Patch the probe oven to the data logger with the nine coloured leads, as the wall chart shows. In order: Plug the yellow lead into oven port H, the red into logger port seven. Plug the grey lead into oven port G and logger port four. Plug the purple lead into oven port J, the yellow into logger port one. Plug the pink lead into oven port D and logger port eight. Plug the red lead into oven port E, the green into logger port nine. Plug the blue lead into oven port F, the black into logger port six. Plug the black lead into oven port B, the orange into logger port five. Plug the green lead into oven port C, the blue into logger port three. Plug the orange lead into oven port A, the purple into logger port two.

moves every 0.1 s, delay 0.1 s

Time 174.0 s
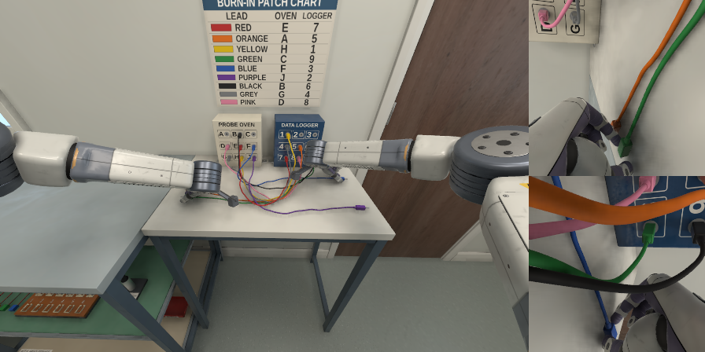C534 R572597388570571496506500600007t515531624i515562625m506544574r490541566l479540559e589536307 L435597361429570502497500400011t515471624i515435626m507456574r490460566l478460559e401528299 E500534

Ri500501501 L510501500
L506501500
hold
hold
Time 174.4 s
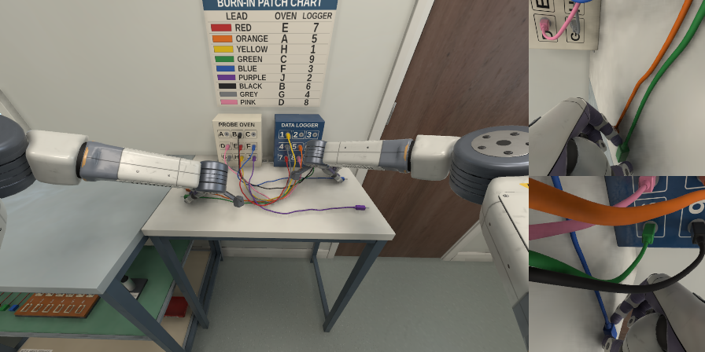C534 R572597388570571496506500600007t515531624i515562626m506544574r490541566l479540559e589536307 L438597361429570502497500400011t515471624i515435626m507456574r490460566l478460559e404528301 E500534

Rt500504500i501494500 Lt500495500i501506500
Ri501493500
Ri501492499 Li501506500
Rt500504500i501491498 Lt500496500i501507500
Rt501503499i502491497 Lt500496500i501507499
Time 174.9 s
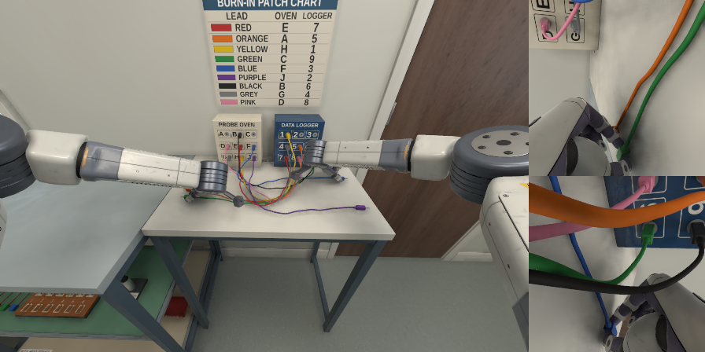C534 R572596389570571496506499600002t515534624i515559627m506544574r490541566l479540559e589536307 L438597361429570502497500400004t515467624i516440626m507456574r490460566l478460559e404528300 E500534

Rt501510497i502486495m500500498r500500498l500500498 Lt500498500i501505499
Rt502516494i504480492m500500497r500500497 Lt500494498i501509497m500500499r500500499
Rt502517494m500500497r500500497l501500497 Lt501488496i502514495m500500497r500500497l501500498
Rm500500497r500500497 Lt502485495i503516494
